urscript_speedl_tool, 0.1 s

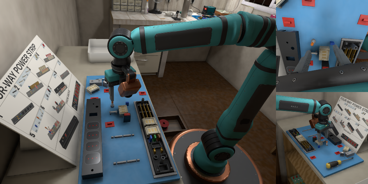R -38 434 533, 0 100 -1, 88 0 48, 61. Camera 514, 5 61 79, 100 -9 0

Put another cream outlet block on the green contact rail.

speedl(in_tool([0.230, -0.077, -0.002, 0.02, -0.01, -0.48]), a=5)
rq_move(114)
